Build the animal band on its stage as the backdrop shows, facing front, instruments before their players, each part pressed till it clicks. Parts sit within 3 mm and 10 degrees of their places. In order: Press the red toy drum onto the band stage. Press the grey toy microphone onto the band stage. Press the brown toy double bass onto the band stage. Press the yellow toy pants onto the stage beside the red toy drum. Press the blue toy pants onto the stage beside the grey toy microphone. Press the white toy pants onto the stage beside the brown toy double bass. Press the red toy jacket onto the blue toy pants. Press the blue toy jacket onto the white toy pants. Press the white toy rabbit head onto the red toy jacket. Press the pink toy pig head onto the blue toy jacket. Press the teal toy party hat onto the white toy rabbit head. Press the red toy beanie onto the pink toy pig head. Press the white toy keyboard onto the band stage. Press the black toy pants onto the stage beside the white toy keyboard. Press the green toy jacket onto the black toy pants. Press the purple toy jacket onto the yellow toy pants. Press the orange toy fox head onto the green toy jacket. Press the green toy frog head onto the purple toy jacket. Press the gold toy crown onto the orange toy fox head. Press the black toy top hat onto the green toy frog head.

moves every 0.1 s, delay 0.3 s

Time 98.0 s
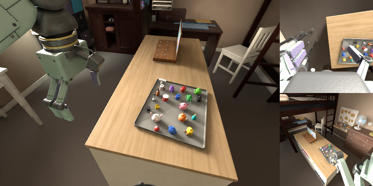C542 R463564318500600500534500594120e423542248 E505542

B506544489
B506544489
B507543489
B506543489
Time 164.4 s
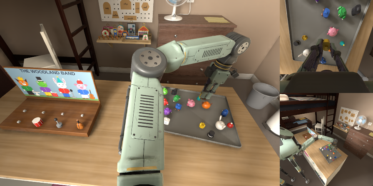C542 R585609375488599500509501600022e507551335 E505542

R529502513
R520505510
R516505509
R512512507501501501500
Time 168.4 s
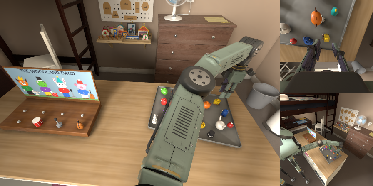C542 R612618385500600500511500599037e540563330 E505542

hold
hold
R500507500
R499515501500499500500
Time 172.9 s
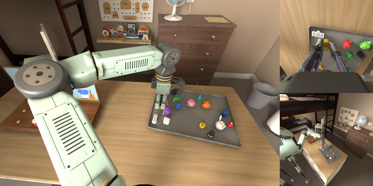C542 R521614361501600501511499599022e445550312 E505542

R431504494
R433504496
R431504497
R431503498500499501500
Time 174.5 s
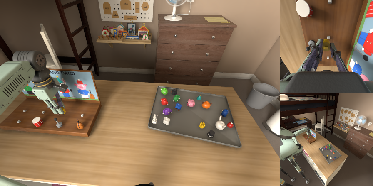C542 R404618359501600500510500600022e416564270 E505542

R478506506
R490503505
hold
hold
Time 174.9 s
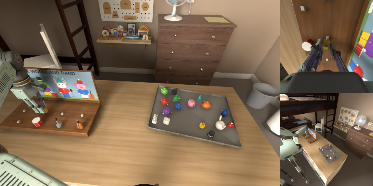C542 R382621362501600500510500600022e419567280 E505542

hold
R500503500
R500506500
R500508500
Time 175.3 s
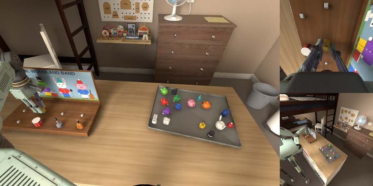C542 R379622363500600500510500600022e419568282 E505542

R500508500
R500509500
R500510500
R500511500
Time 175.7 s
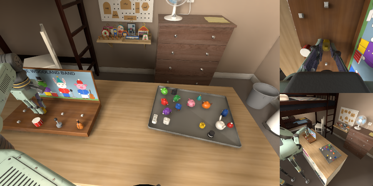C542 R379624363500600500510500600022e419569282 E505542

R500509500
R500505500
R500500500
R500499500
hold
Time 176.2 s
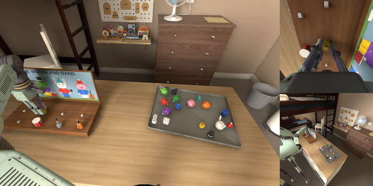C542 R379625364500600501510500600022e419569282 E505542

hold
R500499500500500500510
R500499500500500500505
hold
hold
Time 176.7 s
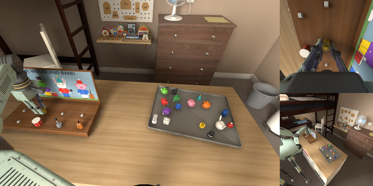C542 R379625363500600500510500600022e419569282 E505542

R502489500500500500510
R504470500
R512461498500501500512
R525468495500503500500
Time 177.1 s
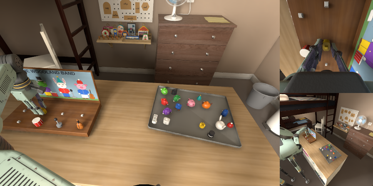C542 R379624363500600500510500600027e419569282 E505542

R540481493499504500500
R554491492499504499500
R563499491500505499500
R565505490500505499500
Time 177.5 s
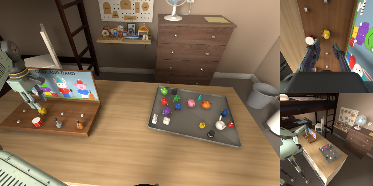C542 R385611362500600501512499599039e419562279 E505542

R567509491500505499500
R569511492499505499500
R568511493499505499500
R569511494500505499500
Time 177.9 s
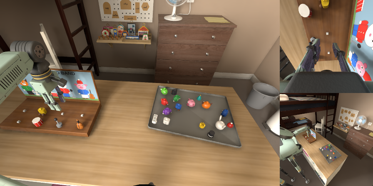C542 R414610358499600500520500598039e417559269 E505542

R567510495500504499500
R569510496500505499500
R569508497499505499500
R568506499500505499500
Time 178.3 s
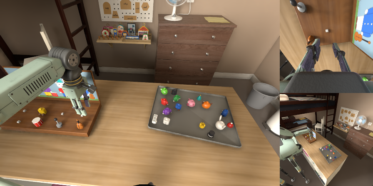C542 R442615355499600501526500596039e417558268 E505542

R568504500500505499500
R568502502500505499500
R568500504500505499500
R567499506500504499500
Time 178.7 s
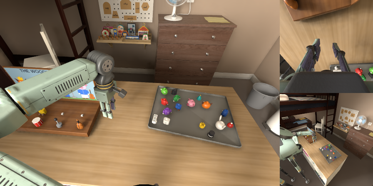C542 R471618354499600500533500594039e420557278 E505542

R567498508500504499500
R567498510500505499500
R565498513500505499500
R566498518500505499500
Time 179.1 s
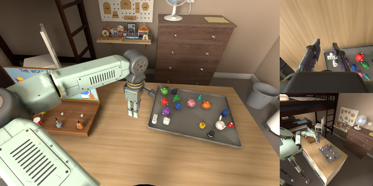C542 R501618356499600500539500592039e429555296 E505542

R562499522500505499500
R561501526500505499500
R556503529501505500500
R544506529501504500500
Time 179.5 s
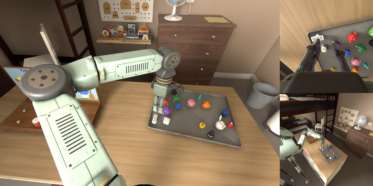C542 R528617362500600500546501589039e447553316 E505542

R531506524501504499500
R519505517
R508503509
R502501504
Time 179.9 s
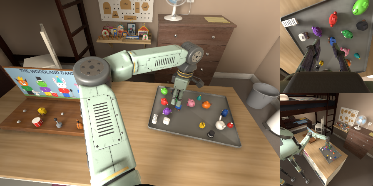C542 R551618373499600499552501585039e469556330 E505542

hold
hold
hold
R500508500500501500500
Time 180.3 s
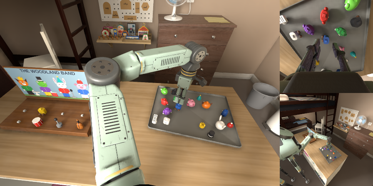C542 R554619377500600500553500585039e475557333 E505542

R500516499
R500521499
R500522500
R500519500
R500515500500500500473
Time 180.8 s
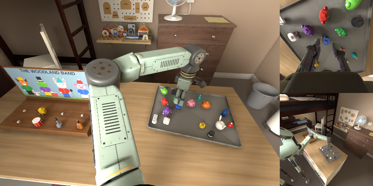C542 R554623376500600500554500584039e475559333 E505542

R500509500
R500504500
hold
hold
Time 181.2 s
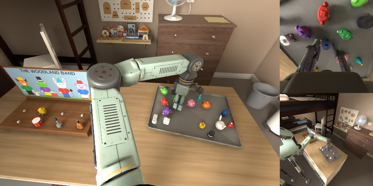C542 R554631376500600500554500584038e475563334 E505542

hold
hold
R500499500
R500496500
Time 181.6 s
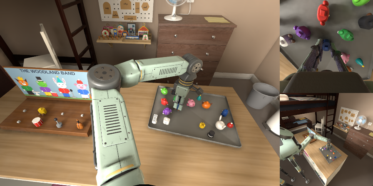C542 R554632376500600500554500584022e475563334 E505542

R500490500
R500483500
R500477500
R500474500
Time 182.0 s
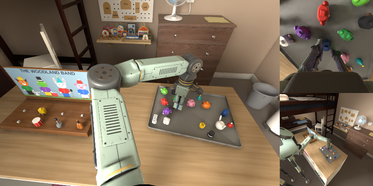C542 R554631376500600500554500584022e475563334 E505542

R500476500
R500481500
R500490500
R500496500
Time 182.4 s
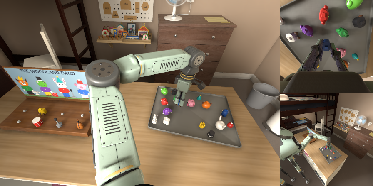C542 R554622376500600500554500584022e475559333 E505542

hold
hold
R494497497500499500500
R486494492500498500500
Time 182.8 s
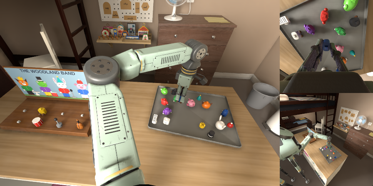C542 R554617376500600500554500584022e475556332 E505542

R472492486500496500500
R459493480500495500500
R449495476500495500500
R441497474499495500500
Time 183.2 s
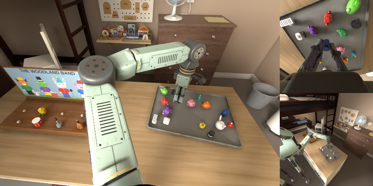C542 R550615374500600500552500585022e472555331 E505542

R438498475499494500500
R436500476499494501500
R435500478499495501500
R434501480499495500500
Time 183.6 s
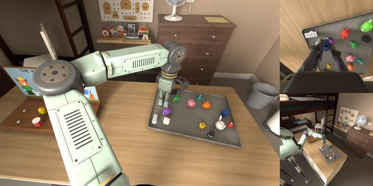C542 R527613364501600501545499589022e452553319 E505542

R435501484499494500500
R434500486499494501500
R433500489499495501500
R433500492499495501500
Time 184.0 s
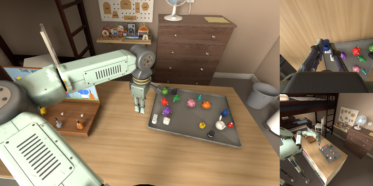C542 R500614355501600501538499593022e432553299 E505542

R432500495499494500500
R433499498500494500500
R433500501500494501500
R432502504500495501500
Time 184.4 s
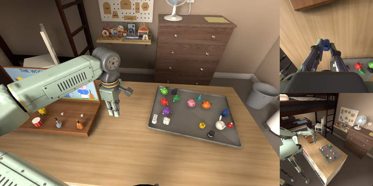C542 R471613351500600500530500595022e420556278 E505542

R434504508500495501500
R435506511500494501500
R435509513500494501500
R437513516501495501500
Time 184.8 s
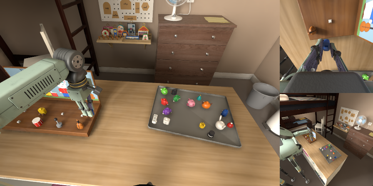C542 R442614352501600500522500597022e416559266 E505542

R446514516501495501500
R458514514500495502500
R475510510500497502500
R487506507
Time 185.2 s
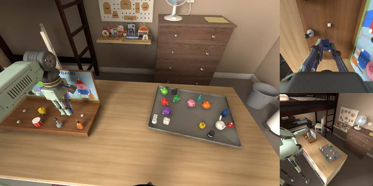C542 R415618357501600500514500599022e415563266 E505542

R495503504
R499501501500499500500
R501500500
hold
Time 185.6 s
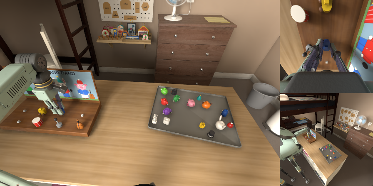C542 R405622361500600500510500599022e416566271 E505542

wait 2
R500503501
R500507500
R500509500
R500508500501500500500
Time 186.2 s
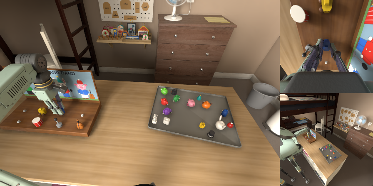C542 R405622361500600500509500600022e416566271 E505542

R500508500
R500509500
R500510500
R500508500
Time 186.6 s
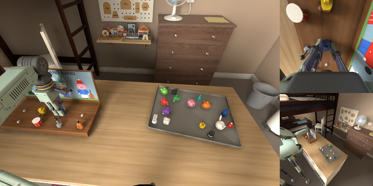C542 R405625361500600500509500600022e416567271 E505542

R500504500
R500500500
R500499500
R500498500
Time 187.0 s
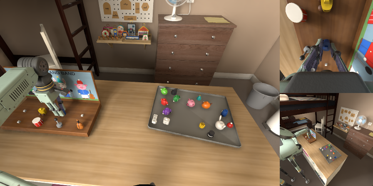C542 R405625361500600501509499600022e415568271 E505542

hold
hold
R500498500500500500510
R500498500500500500505
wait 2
R500495500499500500510
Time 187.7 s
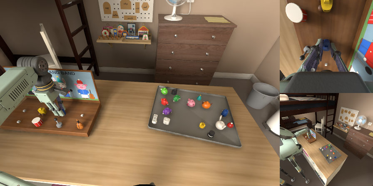C542 R405625361500600501510499600022e416567271 E505542

R500484500
R504478500500501500500
R511478499
R523484498500502500500
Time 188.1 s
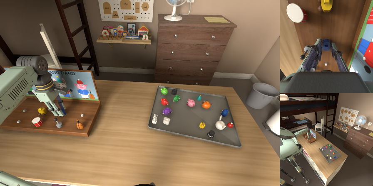C542 R405624361500600500509500600028e416567271 E505542

R537490498500503500500
R552495498500504500500
R561498497500504500500
R567501496500504499500
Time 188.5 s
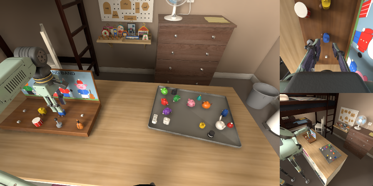C542 R410615360500600500511500599037e416562270 E505542

R567503496500504499500
R569504496499504499500
R568504496499504499500
R569503496500504499500
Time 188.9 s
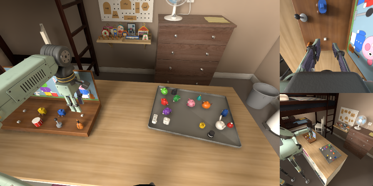C542 R434614359499600501517500599037e417560270 E505542

R568502496500504499500
R567502497500504499500
R567502497500505500500
R568502496500505500500
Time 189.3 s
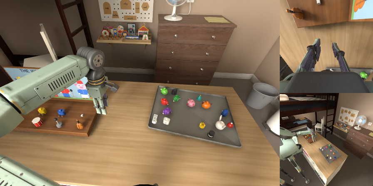C542 R464615357500600500523500597037e420558278 E505542

R566502496500504499500
R567502496500504499500
R568503496500504499500
R563504497500504499500
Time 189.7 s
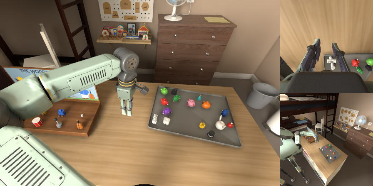C542 R489616356499600500529500596037e427555293 E505542

R556506497500504499500
R543506498500503499500
R527505499500502499500
R514503499
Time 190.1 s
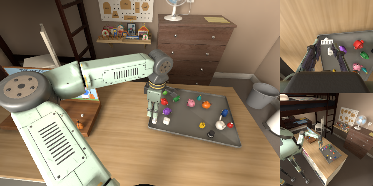C542 R521617354499600500535500594037e441554311 E505542

R505501500500501500500
R501500500
hold
hold
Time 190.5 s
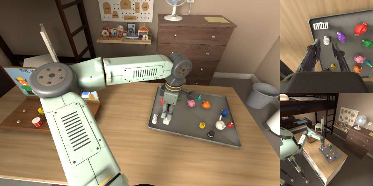C542 R534620353500600500538500593037e451554319 E505542

R500508500
R500516500
R500521500
R500521500
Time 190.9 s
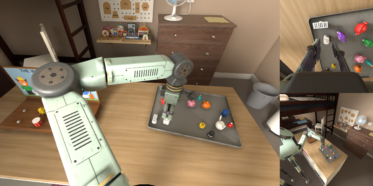C542 R534620353500600500538500592037e451554319 E505542

R500519499
R500515500500500500475
R500508500
R500504500
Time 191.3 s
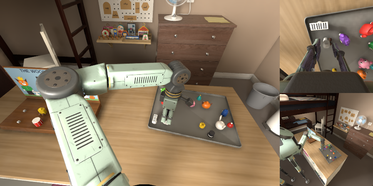C542 R534629353500600500538500592037e451558320 E505542

hold
hold
hold
hold
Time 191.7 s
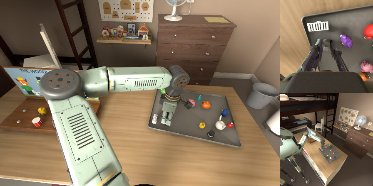C542 R535632353500600500538500592024e451560321 E505542

R500499500
R500496500
R500489500
R499483500
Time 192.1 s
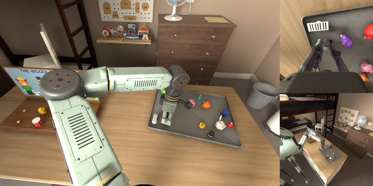C542 R535632353500600500538500592022e451560321 E505542

R500477500
R500474500
R500476500
R500481501
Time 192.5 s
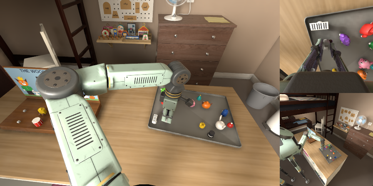C542 R534627353500600500538500592022e451558320 E505542

R500490500
R500497500
hold
hold
